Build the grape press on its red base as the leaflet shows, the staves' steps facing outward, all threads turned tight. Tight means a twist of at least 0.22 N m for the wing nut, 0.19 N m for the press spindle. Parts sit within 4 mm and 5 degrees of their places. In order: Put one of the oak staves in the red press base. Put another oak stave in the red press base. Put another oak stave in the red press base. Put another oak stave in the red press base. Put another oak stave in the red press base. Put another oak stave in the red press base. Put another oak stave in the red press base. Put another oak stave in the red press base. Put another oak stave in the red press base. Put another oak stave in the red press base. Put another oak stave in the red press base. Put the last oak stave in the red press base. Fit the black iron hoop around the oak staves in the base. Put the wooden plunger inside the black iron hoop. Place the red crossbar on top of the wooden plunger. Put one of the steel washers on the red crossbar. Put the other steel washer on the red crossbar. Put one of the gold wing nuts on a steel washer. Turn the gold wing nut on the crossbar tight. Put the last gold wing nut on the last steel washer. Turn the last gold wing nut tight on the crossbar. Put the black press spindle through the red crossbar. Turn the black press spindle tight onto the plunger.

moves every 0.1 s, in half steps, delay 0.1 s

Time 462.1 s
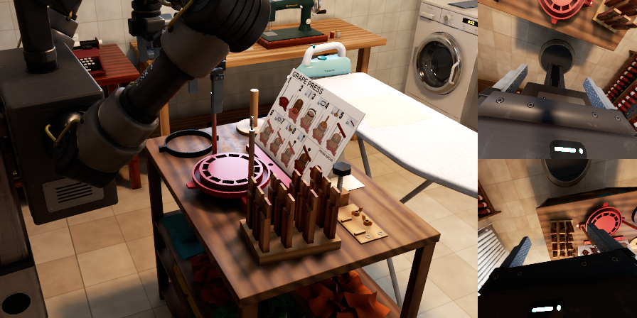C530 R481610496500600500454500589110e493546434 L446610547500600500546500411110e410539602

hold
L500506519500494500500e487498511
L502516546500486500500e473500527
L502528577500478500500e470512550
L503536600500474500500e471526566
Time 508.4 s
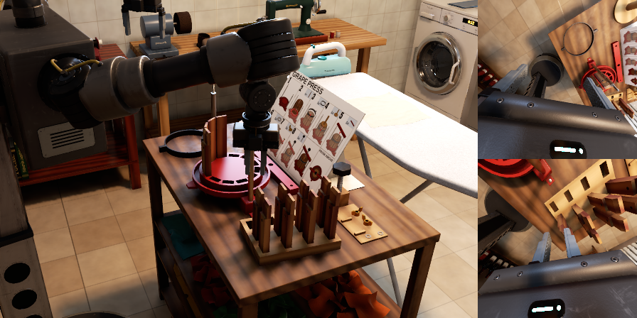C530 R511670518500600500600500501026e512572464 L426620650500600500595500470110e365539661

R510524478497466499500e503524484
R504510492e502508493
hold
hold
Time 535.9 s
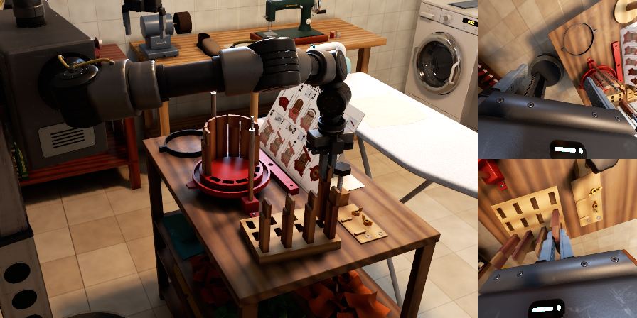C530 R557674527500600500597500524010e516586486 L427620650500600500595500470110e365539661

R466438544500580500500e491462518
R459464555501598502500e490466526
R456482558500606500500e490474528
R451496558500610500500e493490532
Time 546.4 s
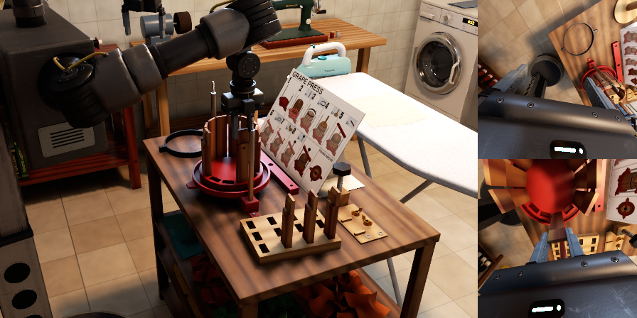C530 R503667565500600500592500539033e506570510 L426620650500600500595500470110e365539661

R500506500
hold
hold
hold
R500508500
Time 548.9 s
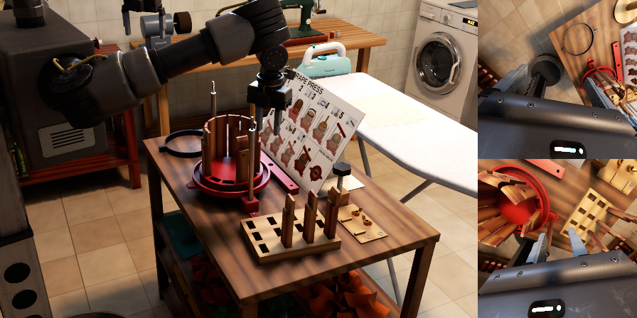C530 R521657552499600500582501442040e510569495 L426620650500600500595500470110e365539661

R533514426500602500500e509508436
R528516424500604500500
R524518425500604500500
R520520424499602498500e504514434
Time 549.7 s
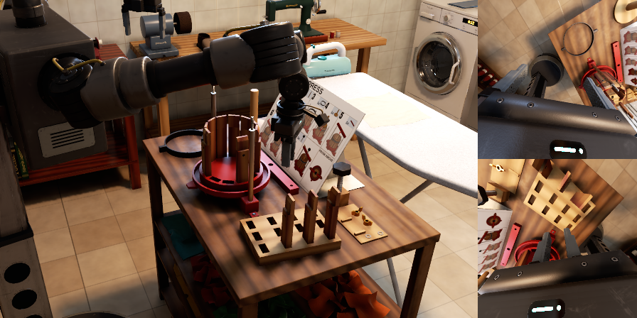C530 R531665522500600500453500412026e513575468 L426620650500600500595500470110e365539661

R501528424498598501500
R501534439500580500500
R501540456499558498500
R499528477500530500500
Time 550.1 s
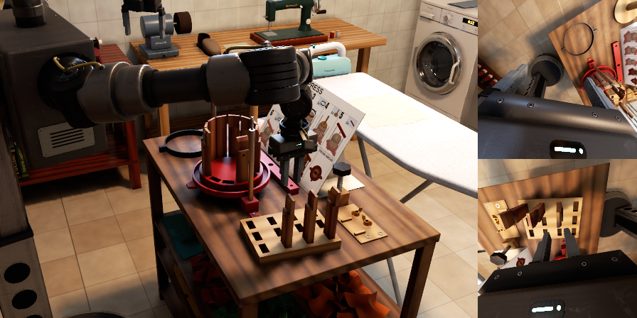C530 R532670507500600500409500458026e512581454 L426620650500600500595500470110e365539661

R500510494500510500500
hold
hold
R498500501
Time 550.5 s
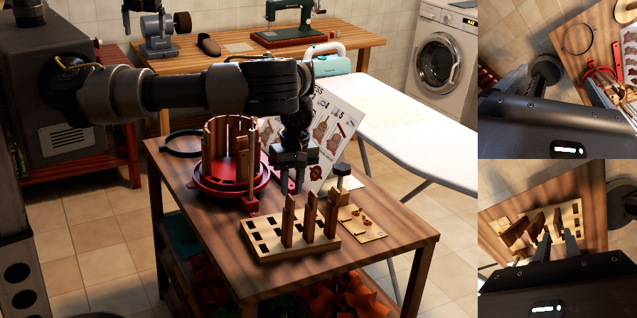C530 R532674504500600500404500472026e511583452 L426620650500600500595500470110e365539661

R500514500
R500536500
R500554500
R500560500
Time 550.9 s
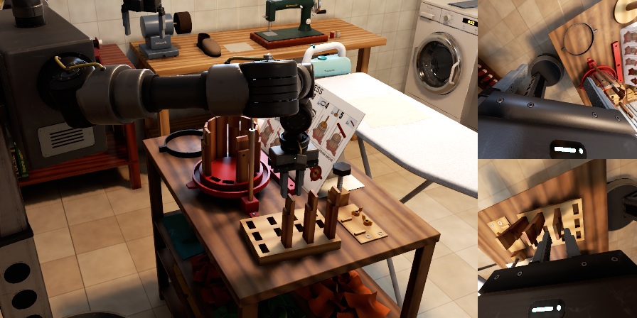C530 R532677504500600500404500471026e512585452 L426620650500600500595500470110e365539661

R499546498500500500474
R499522498
hold
hold
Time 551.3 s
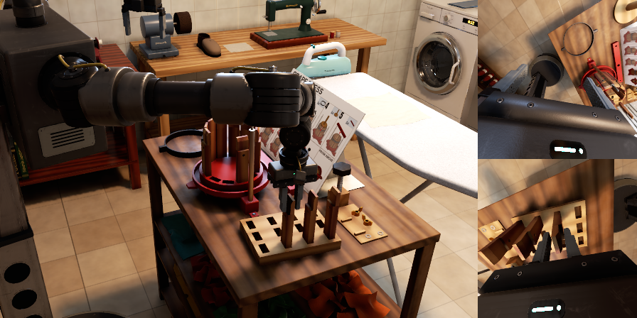C530 R532686504500600499404499471024e513590453 L427620650500600500595500470110e365539661

hold
hold
R500484500
R500454500e494468496
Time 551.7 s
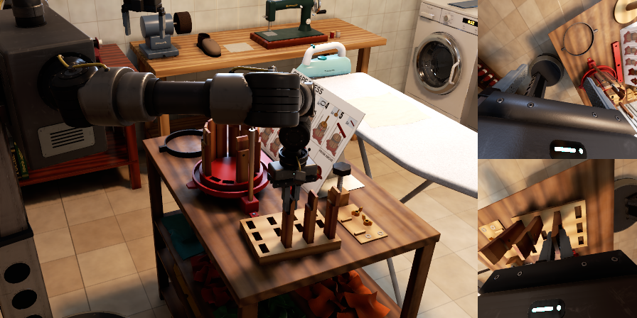C530 R532686504500600500404500471010e513590453 L426620650500600500595500470110e365539661

R499426504500498500500
R495412510500492500500
R491414530500472500500
R485424557500446500500e500446546
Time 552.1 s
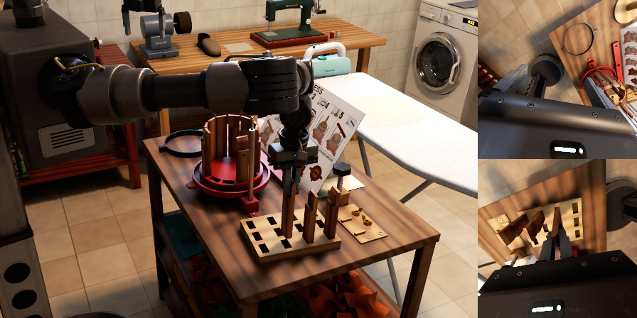C530 R531672506500600500405500467010e512583452 L426620650500600500595500470110e365539661

R479446586498422501500e503436581
R472474603498408501500e504448597
R469490613500398500500e504468604
R469498613500396500500e503486602
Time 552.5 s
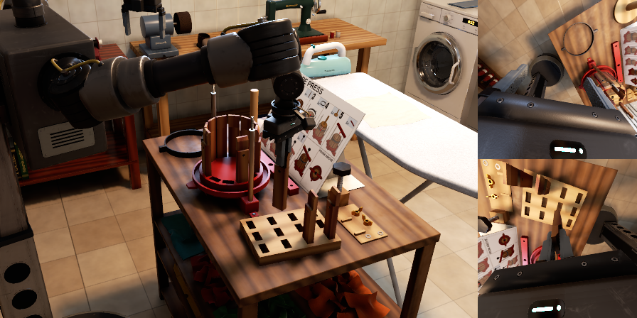C530 R527662523500600499438499422010e512572466 L426620650500600500595500470110e366539661

R471498612500396500500e499494603
R470500610500394500500e492494606
R469500613501394502500e484490606
R468498615502394499500e476486608
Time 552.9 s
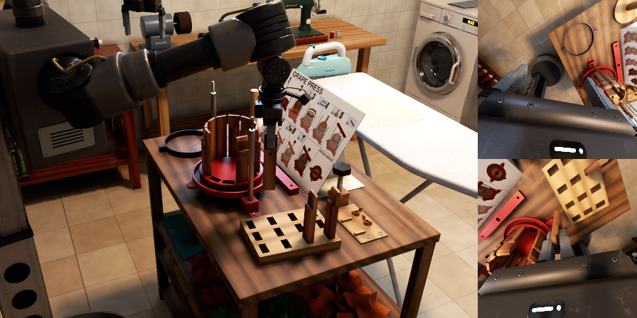C530 R521662546500600499507499400010e512570488 L427620650500600500595500470110e366539661

R464498610502396499500e470486604
R457500602502398499500
R462510577500420500500
R475526546500452500500
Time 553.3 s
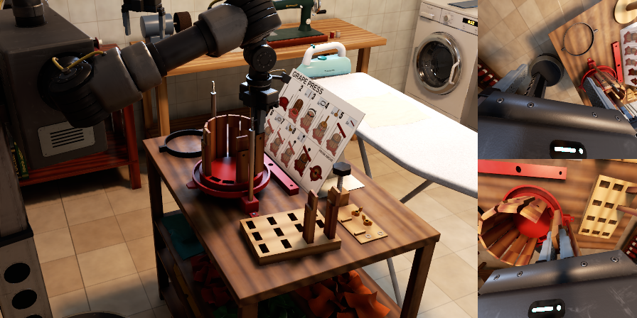C530 R513662568500600500571500429010e506567509 L426620650500600500595500470110e366539661

R488530516500480500500
hold
hold
hold
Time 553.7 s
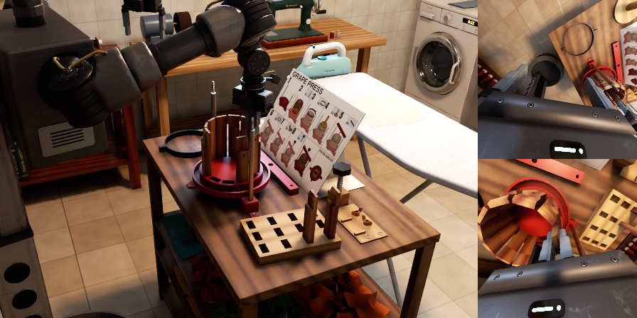C530 R511667571500600500580500440010e504570516 L427620650500600500595500470110e365539661

hold
R501506502
R501514502
R502516499
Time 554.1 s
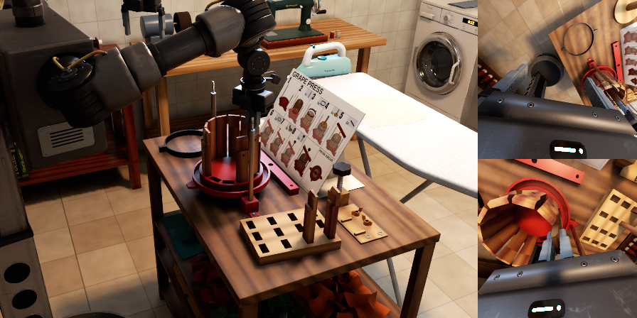C530 R511668572500600500580499440010e504570516 L426620650500600500595500470110e365539661

R502514499
R499512498
R497512499
hold
